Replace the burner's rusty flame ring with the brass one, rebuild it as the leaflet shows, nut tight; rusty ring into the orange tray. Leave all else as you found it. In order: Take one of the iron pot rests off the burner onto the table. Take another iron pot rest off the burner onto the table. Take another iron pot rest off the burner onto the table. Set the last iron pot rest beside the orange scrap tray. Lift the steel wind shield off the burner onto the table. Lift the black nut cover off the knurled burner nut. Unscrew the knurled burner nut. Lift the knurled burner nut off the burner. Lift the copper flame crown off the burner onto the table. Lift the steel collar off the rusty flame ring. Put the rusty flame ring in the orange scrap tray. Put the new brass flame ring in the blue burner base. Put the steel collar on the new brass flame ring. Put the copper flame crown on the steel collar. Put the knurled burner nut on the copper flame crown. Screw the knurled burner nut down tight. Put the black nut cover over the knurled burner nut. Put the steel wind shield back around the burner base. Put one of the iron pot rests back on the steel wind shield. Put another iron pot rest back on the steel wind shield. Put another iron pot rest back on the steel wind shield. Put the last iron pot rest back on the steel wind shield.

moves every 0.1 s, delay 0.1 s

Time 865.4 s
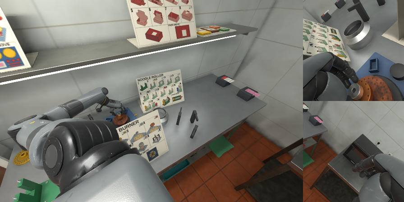C544 R641547226499600500582501558096t517487622i529606623m506607625r482607621e589535138 L441663389500600501401500486036t516478623i526426624m506427624r487459563e410582305 E554543

L501500502499552500500r500501504
L500499502499552500500i500502500
L500499502499552501500t501500500
L500499502499553502500
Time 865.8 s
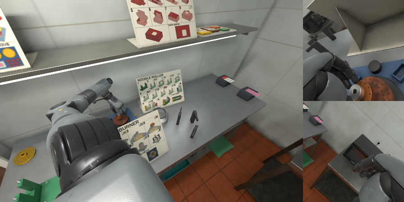C544 R641547226499600500582501558096t517487622i529606623m506607625r482607621e589535138 L441663390501600501415501553034t516478623i526428624m506428624r487460566e425584324 E554543

L501499501499552502500
L501499501499552502500
L500499501500552502500
L500499500500546502500
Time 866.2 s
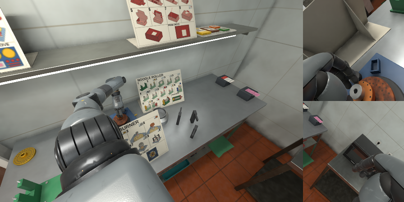C544 R641547226499600500582501558096t517487622i529606623m506607625r482607621e588535138 L442663390501600501478500598034t517478623i526428624m506428624r487460567e437584333 E554543

L500500499499533502500e500493502
L500500498499520501500
L500500499500509500500
hold
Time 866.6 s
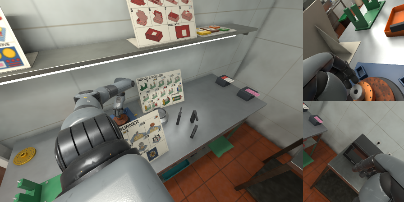C544 R641547226499600500582501558096t517487622i529606623m506607625r482607621e589535138 L442663390501600500513500599034t517478623i526428624m506428624r487460567e437582334 E554543

hold
hold
L500500500500498501500t500497500i500504500m500504500
L500500500500497501500t500496500
L500500500500497500500i500504500m500504500
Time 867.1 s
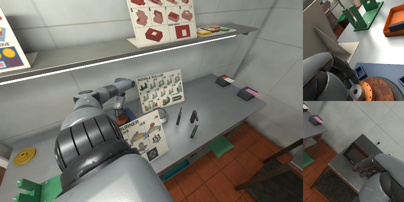C544 R641547226499600500582501558096t517487622i529606623m506607625r482607621e589535138 L442663390500600500511500599029t517476623i526431624m506431624r487460567e437582334 E554543

L500500500500495500500t500496500i500504500m500504500
L500500500500490500500i500504500m500504500
L500500500501483500500t500497500i500499500m500504500
L499500500501470500500t500502500i500499500m500502500
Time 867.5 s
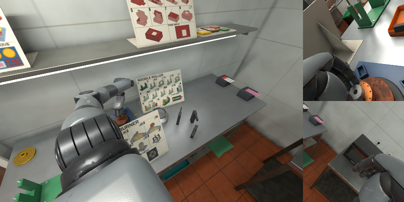C544 R641547226499600500582501558096t517487622i529606623m506607625r482607621e589535138 L442663390500600500495500600024t517474623i525433625m506434625r487460567e437583334 E554543

L499500500501457499500t501485496i499508498m500507497r500500499
L499501500500451499500t503469488i499518494m500514493r500500497e485498492
L499500500500451500500t506458479i498524491m500519490
L498500500501451500500t507460480r500500497
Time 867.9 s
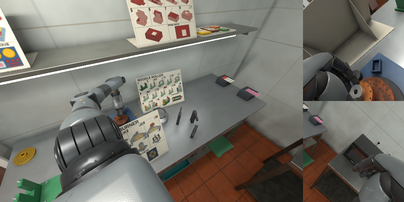C544 R641547226499600500582501558096t517487622i529606623m506607625r482607621e589535138 L442663390500600500439500579018t515471622i525434624m506438623r487460565e430582329 E554543

L499500499501450500500i498523491m500518491r500500497
L499500499501450500500
L499500498501450500500r500500497e462491458
L500500498501451500500t509461480r500500497
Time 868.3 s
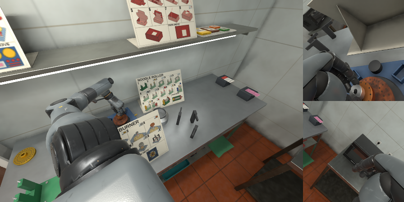C544 R641547226499600500582501558096t517487622i529606623m506607625r482607621e589535138 L442663390499600500401499514018t514470622i525435624m506437623r487460561e414580314 E554543

L500500498501452500500
L500500498501456500500r500499497e477480468
L500500498501461500500
L501500498501467500500
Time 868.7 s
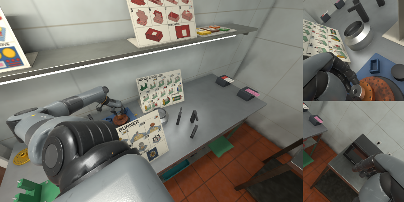C544 R641547226499600500582501558096t517487622i529606623m506607625r482607621e589535138 L441663390500600500419500441017t515470622i525434624m506437623r487459558e404572301 E554543

L501499498501474500500e492478493
L502498498501482500500t510461480r500499499e495491492
L502497499500491500500e498503493
L502496499
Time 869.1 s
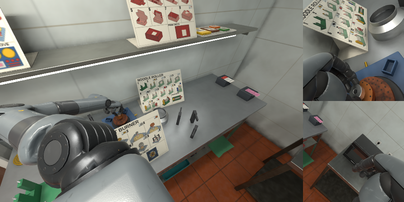C544 R641547226499600500582501558096t517487622i529606623m506607625r482607621e589535138 L441662389500600500439500421017t515470622i525434624m506437623r487458557e402568298 E554543

hold
L502496498
hold
hold
L501497497501502500500t506473489i499516495m500512495e500506497
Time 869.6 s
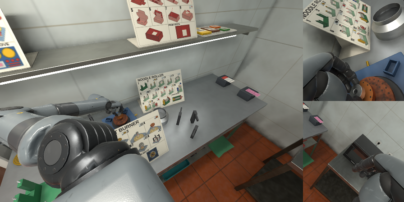C544 R641547226499600500582501558096t517487622i529606623m506607625r482607621e589535138 L441663389500600500440500420018t516470622i525434624m506438623r486458556e402568297 E554543

L500499497501503500500t501493498i500504499m500503499e500508495
L500499497500503500500t500501500i500499500m500499500e500507495
L500499497499505501500t500502500i500499500m500499500e501507498
L500500498499510501500t500502500i500499500m500499500
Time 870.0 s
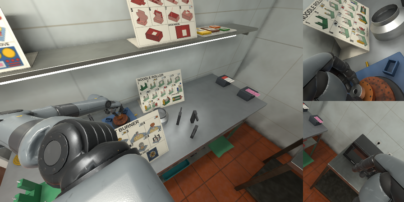C544 R641547226499600500582501558096t517487622i529606623m506607625r482607621e589535138 L441662389500600500437501423021t516471623i525432625m506436624r486458556e402571296 E554543

L499500499500517500500t500502500i500499500m500498500
L499500499499527500500t500507500i500495499m500494499r500501502e510523506
L499500500499537500500t501506501i501495500m500493500r500501505
L500500500499544500500i500496500m500493500r500503506
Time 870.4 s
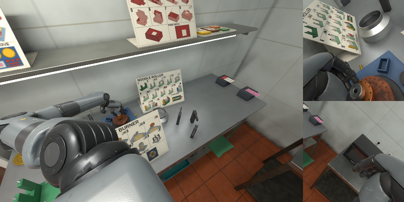C544 R641547226499600500582501558096t517487622i529606623m506607625r482607621e589535138 L441663389500600500415500447029t516475623i526428624m506431624r487458557e406580300 E554543

L500500502499548500500i500499500r500502506
L500500503499549500500i500503500m500500501r500500506
L501499503500550501500r500499504
L501499503500550501500m500502500
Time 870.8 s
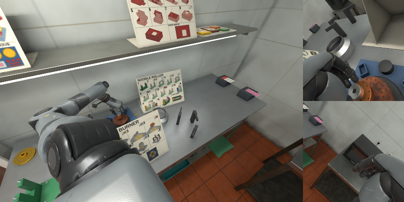C544 R641547226499600500582501558096t517487622i529606623m506607625r482607621e589535138 L441663389501600501401501517035t517478623i526427625m506427625r487460565e419583317 E554543

L500499502499550501500r500500501e540496542
L500499501499550502500
L499498502500549502500
L500499502500549502500
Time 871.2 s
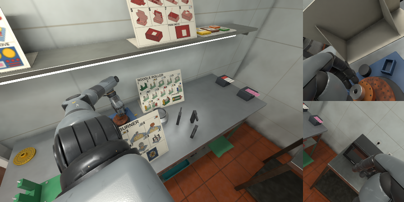C544 R641547226499600500582501558096t517487622i529606623m506607625r482607621e589535138 L442662390502600501448500586034t517478623i526429625m506428624r487460566e434583332 E554543

L500499501500550502500
L500500499500542502500
L500500498500529502500
L499500498500516501500
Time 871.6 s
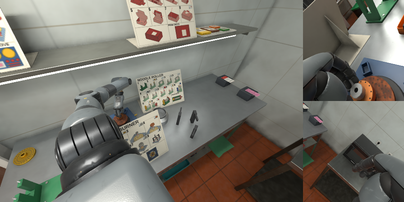C544 R641547226499600500582501558096t517487622i529606623m506607625r482607621e589535138 L442662390501600500503500600034t517478623i526429625m506428624r487460566e437583334 E554543

L499500499500506501500
hold
hold
L500500501500499500500i500501500
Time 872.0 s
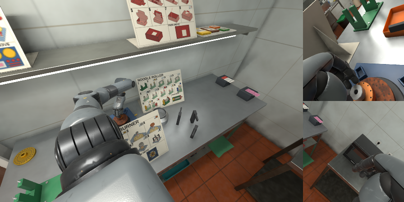C544 R641547226499600500582501558096t517487622i529606623m506607625r482607621e589535138 L442662390500600500513500599034t517478623i526429625m506428624r487460566e437582333 E554543

L500501500500498500500t500495500i500505500m500505500
L500501499500498500500
L499501500500497500500i500505500
L499500500500495500500t500496500i500500499m500505500
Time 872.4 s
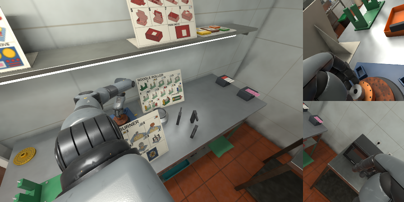C544 R641547226499600500582501558096t517487622i529606623m506607625r482607621e589535138 L442663390500600500511500599026t517475623i525432625m506433624r487460566e437583334 E554543

L500500500500490500500t500496500i500499500m500505500
L500500501500483500500i500499500
L500500501501469500500t501496499i500502500m500502499
L499500500501455500500t502484495i499509498m500507497r500500498e490498495
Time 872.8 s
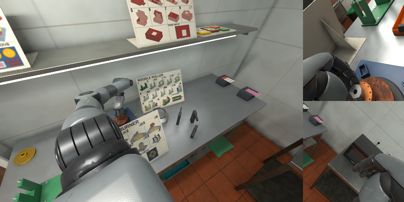C544 R641547226499600500582501558096t517487622i529606623m506607625r482607621e589535138 L442663390500600500489500599022t516472624i526431625m506436625r487460566e437583333 E554543

L498500499501449500500t504473490i499515496m500513494r500500497
L497500499501448500500t504469487i499516495m500514493
L498500498500448499500t505469487i499516495m500515493r500500497
L498500497501448499500i499516495r500500497
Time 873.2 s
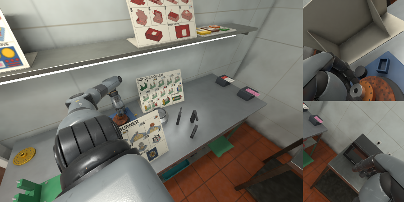C544 R641547226499600500582501558096t517487622i529606623m506607625r482607621e589535138 L442663390499600500423499564018t515469623i525434624m506438624r487460564e426583325 E554543

L499500497501448500500e460495460
L499500497501448500500r500500497
L500500496501448499500e466489456
L500500496501450499500
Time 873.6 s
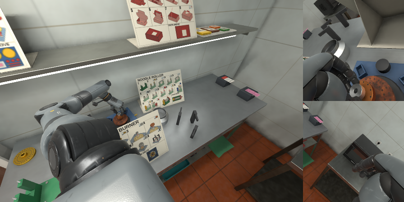C544 R641547226499600500582501558096t517487622i529606623m506607625r482607621e589535138 L441663390499600500401499490017t515469623i525434624m506438624r487460560e410580307 E554543

L501500497501458500500t507469487r500499498
L501500497501466500500
L502500497501469500500
L502501497500473499500i499517495r500499498e492485489
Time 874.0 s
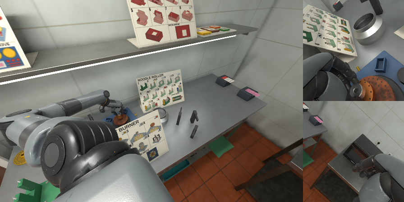C544 R641547226499600500582501558096t517487622i529606623m506607625r482607621e589535138 L441663390499600500429499430017t516469623i525433625m506438624r487459558e403571299 E554543

L503501497500478499500e496506483
L503500497501485500500
L503500498501494500500
hold
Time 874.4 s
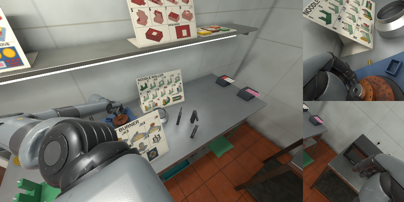C544 R641547226499600500582501558096t517487622i529606623m506607625r482607621e589535138 L441663389500600500447500415017t516469623i525433625m506438624r487458556e402573294 E554543

hold
hold
L502500497t503484495i499509497m500508497e500503497
L502499497500503500500t500499500i500500501m500501500e500504496
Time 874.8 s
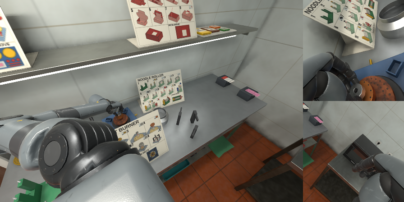C544 R641547226499600500582501558096t517487622i529606623m506607625r482607621e589535138 L441663389500600500446500416018t516469623i525433625m506437624r487458556e402574293 E554543

L502499497500505500500t500501500i500499500m500499500e500503496
L502499497500506500500t500501500i500499500m500499500e501504499
L501500498499510500500t500502499i500498499m500499499e502504502
L500500498499516500500t500502499i500498499m500498499e504507506
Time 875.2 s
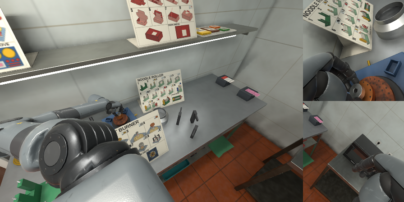C544 R641547226499600500582501558096t517487622i529606623m506607625r482607621e589535138 L441662389500600500439500421023t515472623i526431625m506434625r487458556e402576293 E554543

L500500499499526500500t501507500i501494499m500494499r500501504e507511509
L500500500500533500500t501506501i500495500m500494500r500501505e512520513
L500500501500538500500i500498500m500495500r500500507
L500500502499545500500i500502501m500498501r500501506
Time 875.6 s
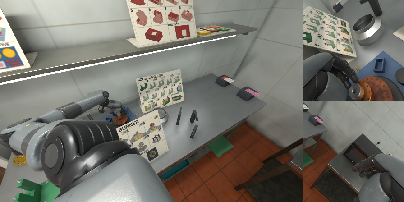C544 R641547226499600500582501558096t517487622i529606623m506607625r482607621e589535138 L441663389500600500410500457035t516478623i526425624m506428624r487459561e407582299 E554543

L500499503499550500500i500503500m500500501r500501505
L500499503499552500500m500501500
L501500503499552501500
L501499502499552501500r500500501e539495547
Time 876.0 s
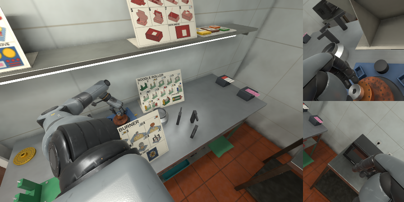C544 R641547226499600500582501558096t517487622i529606623m506607625r482607621e589535138 L442663390501600501406501533034t516478623i526428624m506428624r487460566e421585319 E554543

L500498501499552502500
L499498501500552502500
L500499501500552502500
L500499501499552502500
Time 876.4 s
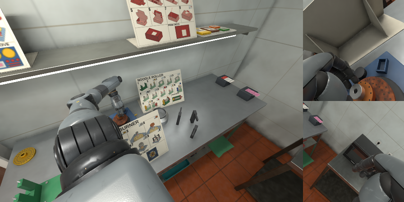C544 R641547226499600500582501558096t517487622i529606623m506607625r482607621e589535138 L442663390502600501458500591034t516478623i526429624m506428624r487460567e435584332 E554543

L500499501499547502500
L500500499500535502500
L500500498500521501500
L499500499500509501500
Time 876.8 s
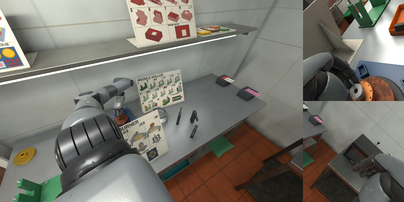C544 R641547226499600500582501558096t517487622i529606623m506607625r482607621e589535138 L442662390501600500510500599034t516478623i526428624m506428624r487460567e437583333 E554543

L499500500500503501500
hold
hold
hold
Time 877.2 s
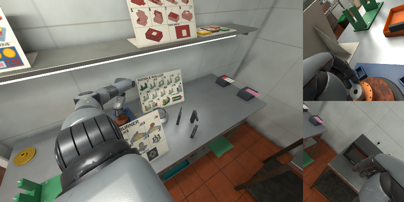C544 R641547226499600500582501558096t517487622i529606623m506607625r482607621e589535138 L442663390500600500513500599034t516478623i526428624m506428624r487460567e437583333 E554543

L500500500500498500500t501499500m500501500
L500501500500497500500t501495500i500504500m500505500
L500501500500497500500
L500500500501495500500i500504500m500505500
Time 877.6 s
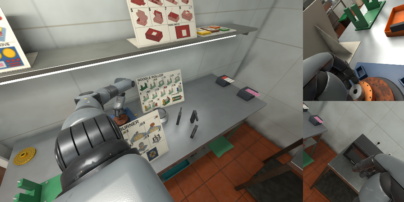C544 R641547226499600500582501558096t517487622i529606623m506607625r482607621e589535138 L442663390500600500510500600027t517475623i526431624m506432624r487460567e438583334 E554543

L500500500501490500500t500496500i500504500m500505500
L500500500500483500500i500499500m500505500
L499500500500470500500t500501500i500499500m500502500
L499500500500457500500t501485496i499508498m500506497r500500499
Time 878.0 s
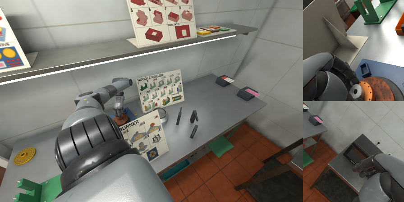C544 R641547226499600500582501558096t517487622i529606623m506607625r482607621e589535138 L442663390500600500481500598024t517473624i526431625m506435625r487460567e437584333 E554543

L499500500500451500500t503470489i499516496m500513494r500500497e483497490
L498500500501451500500t505458479i498523492m500519490
L498500499501451499500r500500497
L499500498501450499500t506460480i498525491m500519491r500500497
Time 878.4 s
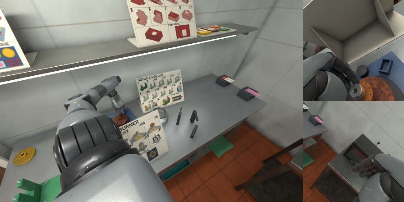C544 R641547226499600500582501558096t517487622i529606623m506607625r482607621e589535138 L442663390499600500419500558018t515469622i525433625m506437624r487460564e427583326 E554543

L499500499501450500500m500520490r500500497
L500500499501451500500t509461480r500500497e464496457
L500500498501451500500
L500500498501451499500i498524491r500500497
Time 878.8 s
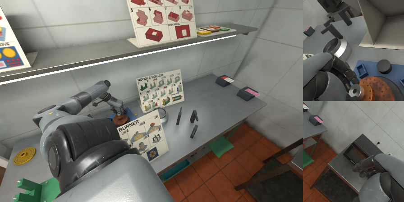C544 R641547226499600500582501558096t517487622i529606623m506607625r482607621e589535139 L441662390499600499401499486018t514469623i525433625m506437624r487460560e411582308 E554543

L500500498502455499500e477487464
L500501498502460500500
L501500498501465500500r500499499e488490477
L501499498501474500500e494501481
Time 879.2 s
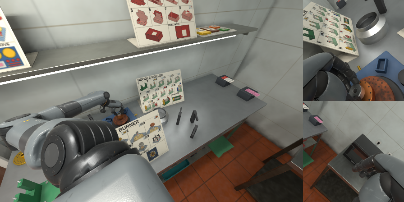C544 R641547226499600500582501558096t517487622i529606623m506607625r482607621e589535138 L441662389500600499428499430018t515469623i525433625m506437624r487460558e403577296 E554543

L502498499501484500500
L502497499501493500500t509461479r500499499
Lt509462481i498524491m500519491
L500499500t508469486i498520493m500516493r500499499
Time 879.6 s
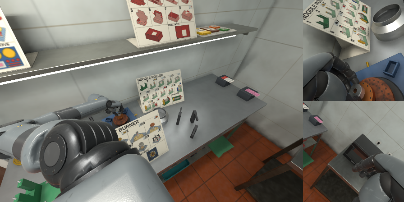C544 R641547226499600500582501558096t517487622i529606623m506607625r482607621e589535138 L441662389500600500440500420018t516469623i525433625m506437624r487458557e403577292 E554543

Lt507472489i498519494m500514494r500499499
Lm500513494
Lt505471488
L500496500t504475490i499517494m500510495
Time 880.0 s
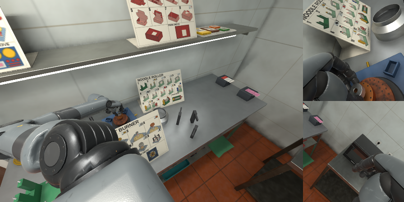C544 R641547226499600500582501558096t517487622i529606623m506607625r482607621e589535138 L441662389500600500439500420018t519470623i525432625m506438624r486457556e403577292 E554543

L499488501t503477492i499516495m500509496e500504494
L495487506t502480493i499515495m500508496e502507497
L489494515e505507509
L481506524500501500500t502477492i499516495
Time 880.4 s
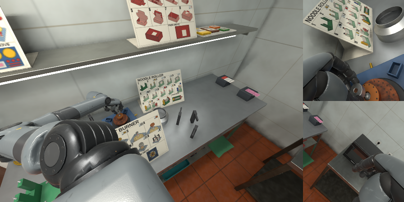C544 R641547226499600500582501558096t517487622i529606623m506607625r482607621e589535139 L438658394500600500439500421019t519470623i525432625m506439624r486457556e403579293 E554543

L475517532500502500500t502475491i499516495m500509496
L474524534i499517495
L478527528500501500500i499516495
L484528520
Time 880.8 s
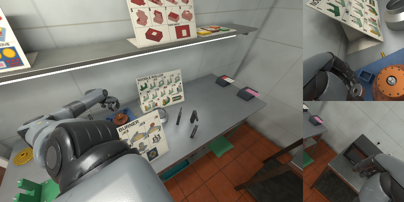C544 R641547226499600500582501558096t517487622i529606623m506607625r482607621e589535138 L428669407501600500437500422019t518470623i525433625m506438624r486457556e413587305 E554543

L490528511t503476491
L494528505
L497526502
L499522501
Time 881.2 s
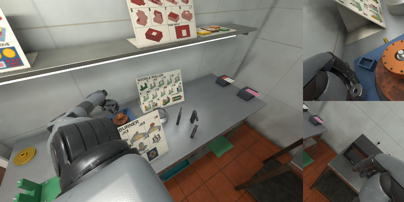C544 R641547226499600500582501558096t517487622i529606623m506607625r482607621e589535138 L426680410500600500437500422019t518470623i525433625m506438624r486457556e423594314 E554543

L499516500
L500509500
L500504500t502479493i499514496m500507497
Lt501484495i499512497m500505498
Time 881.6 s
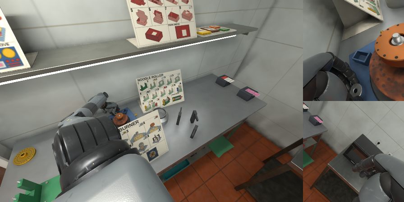C544 R641547226499600500582501558096t517487622i529606623m506607625r482607621e589535138 L426685410500600500437500422019t518470623i525433625m506438624r486457556e426596316 E554543

Lt502481494i499513496m500506497
Lt501484495i499512497m500505498
Lt501491498i499507499m500503499
L500500500t500499500i500501500m500501500
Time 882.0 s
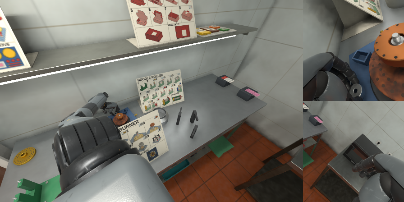C544 R641547226499600500582501558096t517487622i529606623m506607625r482607621e589535138 L426685410500600500437500422020t517471623i525432625m506438624r486457556e426596316 E554543

Lt500501500i500499500m500499500
L500500499t500501500i500498500m500498500
L500499500t500501500i500498500m500498500
L500499500t500502500i500497500m500497500
L500495500t500508500i501492500m500490500r500501503
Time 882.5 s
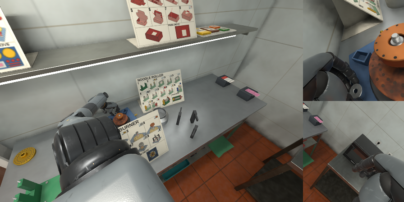C544 R641547226499600500582501558096t517487622i529606623m506607625r482607621e589535138 L426685409500600500437500422024t517473624i526430625m506436624r486457556e426595316 E554543

L500486500t500513500i501488500m500485500r500502506
L500477499t500517500i501484500m500482501r500503507
L502471497t500518500i502483500m500482501r500502506
L506470494500502500500i501489500m500487500r500500505
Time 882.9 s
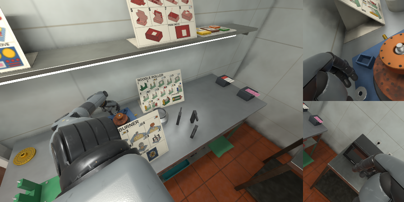C544 R641547226499600500582501558096t517487622i529606623m506607625r482607621e589535138 L426677409500600500437500422054t517487624i527416625m506419625r487460562e419592311 E554543

L510472489500506500500i500496500e479482487
L515476483500511500500
L520481476499515499500r500500501
L523484472499516499500
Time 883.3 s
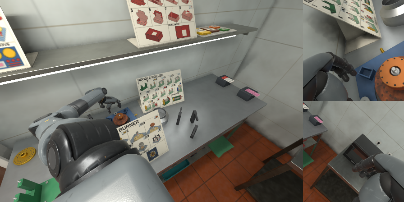C544 R641547226499600500582501558096t517487622i529606623m506607625r482607621e589535138 L432665402499600501426500433072t517497624i528409625m506409624r487459566e411585304 E554543

L524487471499516500500
L521489474499514500500
L516492481500510499500
L509496489500507499500
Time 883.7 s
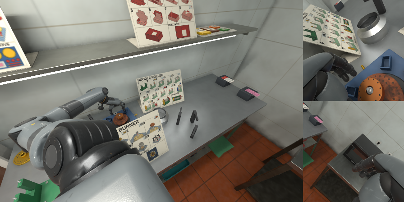C544 R641547226499600500582501558096t517487622i529606623m506607625r482607621e589535138 L440660392499600501415500447072t517497624i528409625m506409624r487460566e406582298 E554543

L504499495
hold
hold
hold
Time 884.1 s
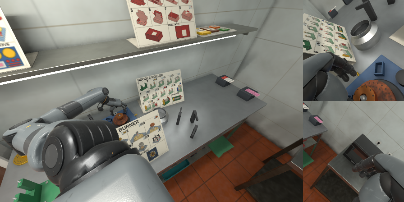C544 R641547226499600500582501558096t517487622i529606623m506607625r482607621e589535138 L442659389500600501413500451072t517497624i528409625m506409624r487460566e406582297 E554543

L499504500499500500500t500495500i500502499m500505500
L498509500
L498515501t500495500i500503500m500505500
L499517501t500495500i499505500m500505500
